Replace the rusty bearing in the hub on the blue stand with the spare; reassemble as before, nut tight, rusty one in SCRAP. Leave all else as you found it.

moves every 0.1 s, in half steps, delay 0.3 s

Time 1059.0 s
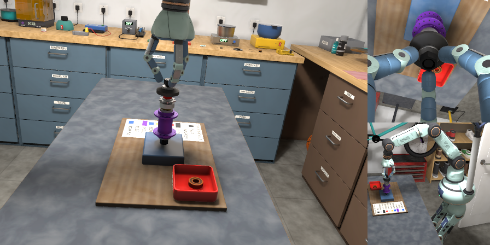C523 R496548428500600500600500494026t500478646i518510647m482511647e414459419

R500500500501384502500
R500500500501382502500
R500500500500384500500
R500500500502384499500
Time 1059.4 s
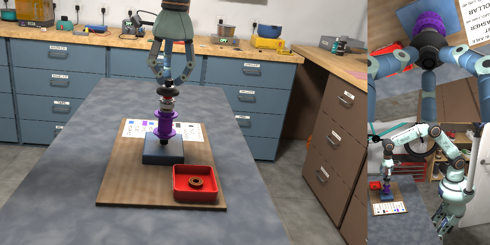C523 R496548428500600500569500572026t500478646i518510647m482511647e414459419

R500500500503382500500t500504500i495497500m505498500
R500500500501382502500
R500500500500392500500t500504500m505497500
R500500500500430500500t500504501i499500500m505497500
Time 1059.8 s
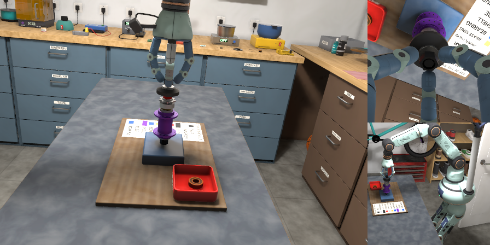C523 R496548428500600500501500600026t500478646i518510647m482511647e414459419

Rt500504500
Rt500505500m501500499
Rt500504497i492495496m507496496
R500500500500508500500t500508496i487492494m512493493
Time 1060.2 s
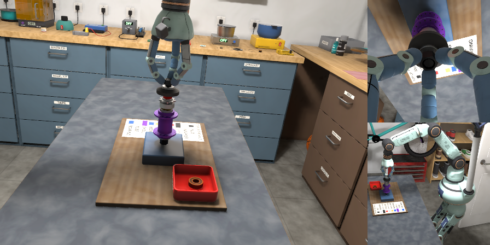C523 R496548428500600500426500567018t500483647i515509647m486508647e414459419

R500500500500548500500t500508495i487492493m514491492
R500500500499592498500m513492493
R500500500499612498500t500509496
R500498500500618500500t500510495i486493492m514491491
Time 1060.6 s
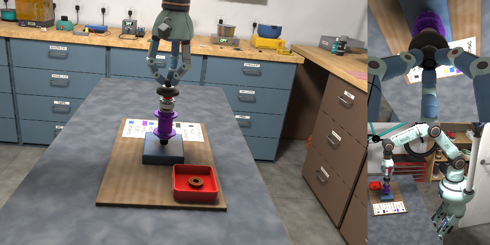C523 R496548428500600500426500568015t500485646i514508647m487508647e414460419

R499498498500618500500t500511494i484492491m516490490
R499500498498618501500t500512494
R500498500497618500500i484492491
R500498500499618498500
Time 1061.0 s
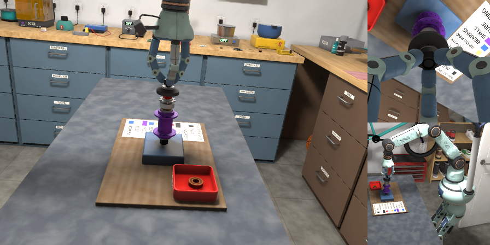C523 R496548428500600500492500600014t500485646i513507646m487507646e414459419

R500498500499616498500
R500498500500616500500
R500498500500616500500
R500498500500618500500
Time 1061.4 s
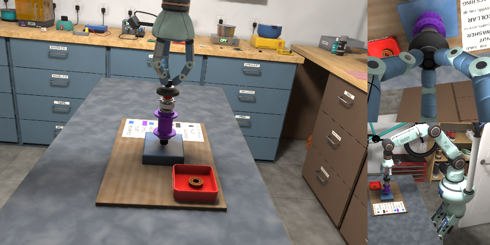C523 R496548428500600500572500570014t500485646i513507646m487507646e414459419

R500498500499618498500
R500498500499616498500
R500498500500616500500
R500498500500618500500
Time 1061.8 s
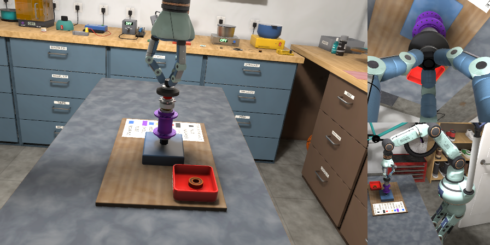C523 R496548428500600500600500490014t500485646i513507646m487507646e414460419

R500498500497616500500
R500498500497618500500
R500498500499616498500
R500498500500618500500
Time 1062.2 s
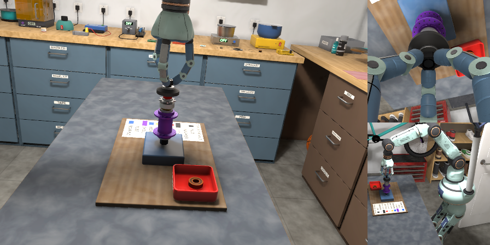C523 R496548428500600500566500425014t500485646i513507646m487507646e414459419

R500498500500618500500
R500500500499616498500
R500498500499616498500
R500498500499610498500t500509496i488495494m512492493
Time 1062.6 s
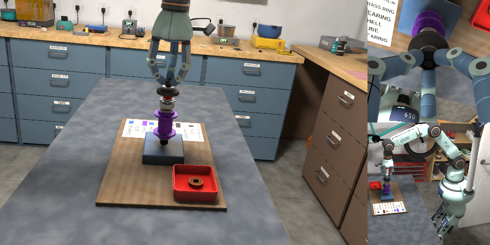C523 R496548428500600500485500401014t500485646i513507646m487507646e414460419

R500498500500570500500t500503499i496498498m504497498
R500498500500520500500t500499500i501500500m499501500
R500500500500458500500t500497500i503501500m497502500
R500500500500408500500t500495500i504502500m496502500
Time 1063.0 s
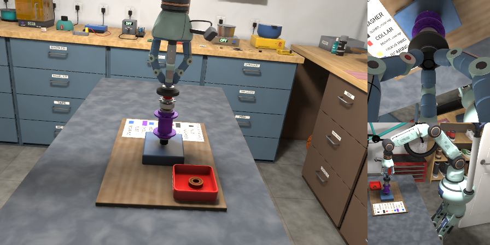C523 R496548428500600500410500456014t500485646i513508646m487507646e414459419

R500500500501388502500
R500500500501384502500t500498500m498501500
R500500500500384500500i502501500m498501500
R500500500500382500500t500499500m499501500
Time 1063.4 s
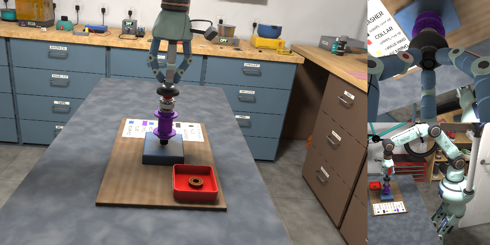C523 R496548428500600500422500437020t500482646i515509647m484508647e414459419

R500500500501382502500
R500500500501382502500
R500500500501382502500
R500500500503384500500
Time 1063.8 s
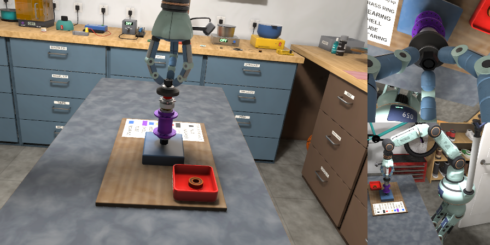C523 R496548428500600500498500400025t500479646i518510647m482510647e414459419

R500500500503384500500
R500500500500382500500
R500500500500382500500
R500500500501382502500
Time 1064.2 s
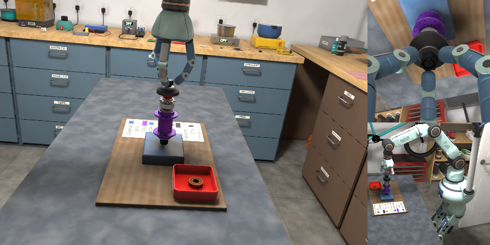C523 R496548428500600500575500434026t500479646i518511647m482510647e414459419

R500500500501384502500
R500500500500382500500
R500500500500384500500
R500500500501382502500
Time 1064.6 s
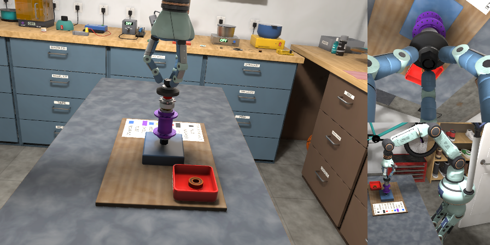C523 R496548428500600500599500515026t500479646i518511647m482510647e414459419

R500500500501382502500
R500500500503382500500
R500500500502384499500
R500500500500384500500t500505500i496498500m505498500
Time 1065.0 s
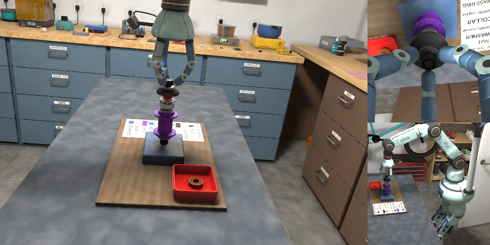C523 R496548428500600500552500586026t500479646i518511647m482510647e414459419

R500500500500382500500
R500500500500392500500t500505500i496497500m505497500
R500500500500432500500t500501500i495497500m505497500
R500500500500476500500t500499500m501499499
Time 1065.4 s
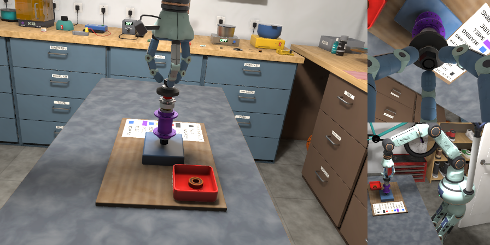C523 R496548428500600500478500598026t500479646i518511647m482510647e414459419

Rt500501499i498499499m503499498
Rt500507497i493496495m509496495
R502500499500508500500t500509496i491495494m511494494
R500500500500548500500t500507497i492495495m510495495
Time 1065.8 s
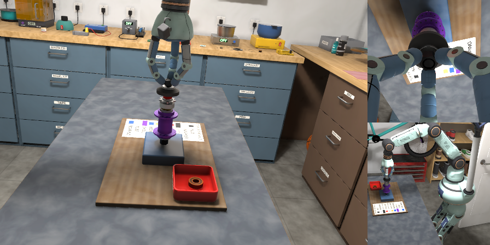C523 R496548428500600500424500565017t500483647i514508647m486508648e414459419

R500500500500592500500t500507497i490494495m511493494
R500500500500612500500t500508497i488494494m512492494
R500498500498618501500t500509496i487493493m513491493
R499498498497616500500t500511495i485492492m515491491
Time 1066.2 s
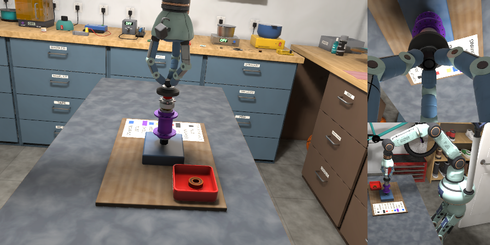C523 R496548428500600500435500576015t500485646i514508646m487508646e414459419

R500500500499616498500t500512494i484492491m517490490
R500500500500616500500
R500500500500618500500m516490490
R500498500499618498500
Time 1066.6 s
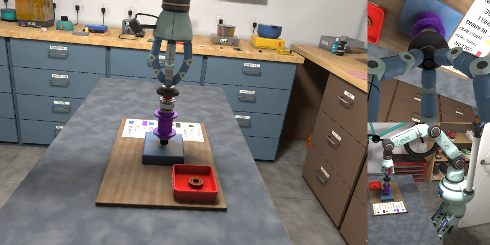C523 R496548428500600500514500599014t500485646i513507646m487507646e414460419

R500498500499616498500
R500500500500618500500
R500500500500618500500
R500498500500616500500
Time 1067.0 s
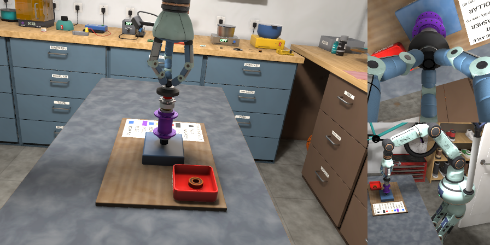C523 R496548428500600500579500562014t500485646i513507646m488507646e414459419

R500498500499618498500
R500500500499616498500
R500500500500616500500
R500498500500618500500
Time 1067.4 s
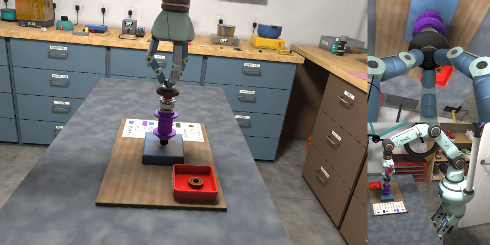C523 R496548428500600500595500469014t500485646i513507646m487507646e414460419

R500498500497616500500
R500500500497616500500
R500500500499616498500
R500498500500616500500
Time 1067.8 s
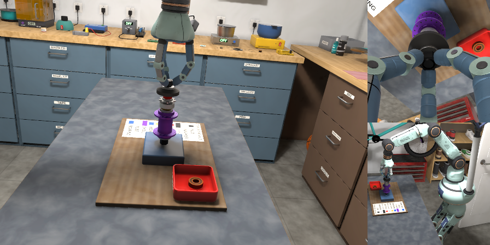C523 R496549428500600500547500412014t500485646i513507646m487507646e414459419

R500498500500616500500
R500500500499618498500
R500498500499610498500t500509496i488494494m513493493
R500498500500570500500t500503499i496498498m505497498
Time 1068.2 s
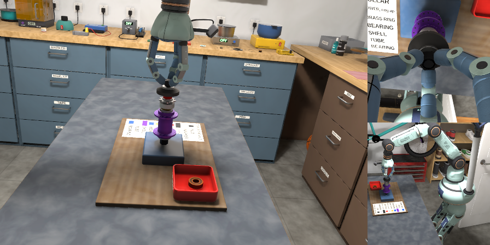C523 R496549428500600500454500411014t500485646i513508646m487507646e414460419

R502500499500520500500t500499500i501500500m499500500
R500500500500460500500t500497500i503502500m497501500
R500500500500410500500t500496500i504502500m496502500
R500500500500386500500
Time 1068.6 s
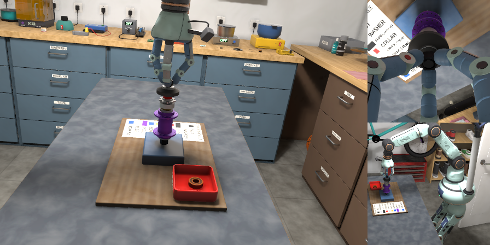C523 R496548428500600500407500464014t500485646i513508646m487508647e414459419

R500500500500382500500i502501500m498501500
R500500500501382502500m499501500
R500500500501384502500t500499500m499501500
R500500500500384500500
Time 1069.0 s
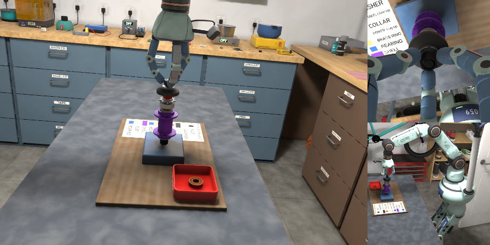C523 R496548428500600500438500422022t500481646i517510646m483509647e414459419

R500500500500382500500t500499500i501501500
R500500500501384502500t500499500
R500500500501382502500
R500500500501382502500
